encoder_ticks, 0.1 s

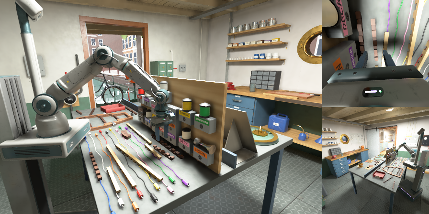R joints -8 48 -19 86 19 50 39, 642 -45 962, -1 0 -100, -83 -55 1, 45. Torso joints 611. Base. Camera 590 -873 1348, 6 97 -25, 100 -7 -2
1957,2598,1829,3023,2264,2615,2487,45,611,0,0,2048

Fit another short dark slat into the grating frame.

1962,2611,1831,3014,2268,2613,2489,45,611,0,0,2048
